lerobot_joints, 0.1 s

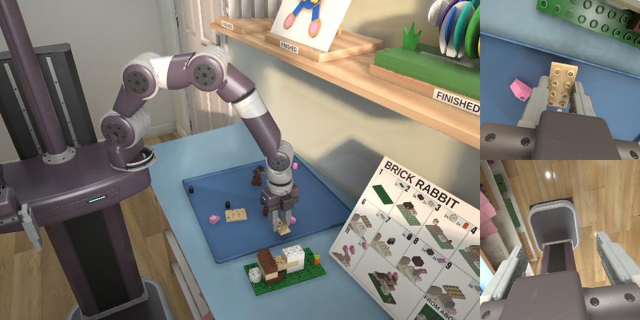R joints -18 4 6 124 0 46 18, 336 -97 260, 0 0 -100, 0 -100 0, 94. L joints 53 32 38 80 -1 29 -51, 308 517 50, 0 1 -100, 2 -100 -1, 31. Torso joints 677. Base. Camera 974 114 742, -78 34 -52, 43 90 -5
{"right_j1.pos": -18.2, "right_j2.pos": 4.0, "right_j3.pos": 6.1, "right_j4.pos": 124.4, "right_j5.pos": 0.0, "right_j6.pos": 45.6, "right_j7.pos": 18.2, "right_grip.pos": 100, "left_j1.pos": 52.8, "left_j2.pos": 32.4, "left_j3.pos": 38.1, "left_j4.pos": 80.2, "left_j5.pos": -0.6, "left_j6.pos": 28.9, "left_j7.pos": -51.3, "left_grip.pos": 33, "t1.pos": 676.5, "forward.pos": 0.0, "left.pos": 0.0, "turn_left.pos": 0.0}

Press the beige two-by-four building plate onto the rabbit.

{"right_j1.pos": -18.2, "right_j2.pos": 4.1, "right_j3.pos": 6.1, "right_j4.pos": 124.3, "right_j5.pos": 0.0, "right_j6.pos": 45.6, "right_j7.pos": 18.2, "right_grip.pos": 100, "left_j1.pos": 50.7, "left_j2.pos": 29.4, "left_j3.pos": 35.7, "left_j4.pos": 80.7, "left_j5.pos": -0.6, "left_j6.pos": 34.0, "left_j7.pos": -38.8, "left_grip.pos": 0, "t1.pos": 676.5, "forward.pos": 0.0, "left.pos": -0.1, "turn_left.pos": 0.0}
